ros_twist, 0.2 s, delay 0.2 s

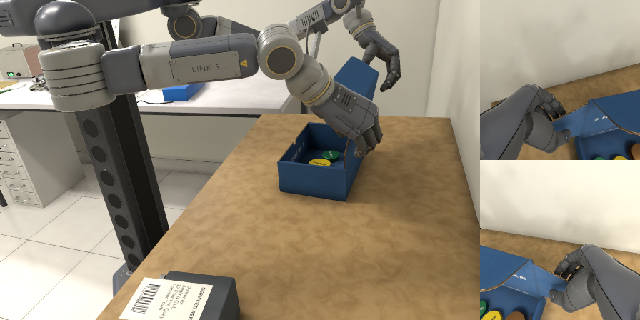R 659 -129 940, -13 53 -84, 99 -2 -16, 22, tips 15 28 124, 21 65 126, 4 66 125, -13 66 122, -28 68 109. L 654 174 942, -9 -53 -84, -98 -10 17, 23, tips 15 -28 124, 21 -66 126, 4 -66 126, -12 -66 121, -28 -68 109. Base. Camera 788 -777 1246, -45 77 -46, 89 44 -12

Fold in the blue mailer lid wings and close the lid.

right_twist: {linear: {x: 0.000, y: 0.000, z: 0.000}, angular: {x: 0.00, y: 0.00, z: 0.00}}
right_gripper: {position: 0.011}
right_thumb: {thumb_x: -0.001, thumb_y: 0.032, thumb_z: 0.000}
right_index: {index_x: -0.001, index_y: -0.030, index_z: -0.002}
right_middle: {middle_x: 0.000, middle_y: -0.027, middle_z: 0.001}
right_ring: {ring_x: 0.000, ring_y: -0.030, ring_z: 0.000}
right_little: {little_x: 0.000, little_y: -0.024, little_z: 0.000}
left_twist: {linear: {x: 0.000, y: 0.000, z: 0.000}, angular: {x: 0.00, y: 0.00, z: 0.00}}
left_gripper: {position: 0.012}
left_thumb: {thumb_x: 0.000, thumb_y: -0.023, thumb_z: 0.000}
left_index: {index_x: 0.000, index_y: 0.030, index_z: 0.000}
left_middle: {middle_x: 0.000, middle_y: 0.027, middle_z: 0.000}
left_ring: {ring_x: 0.000, ring_y: 0.020, ring_z: 0.000}
left_little: {little_x: 0.000, little_y: 0.026, little_z: 0.000}
cmd_vel: {linear: {x: 0.000, y: 0.000}, angular: {z: 0.00}}
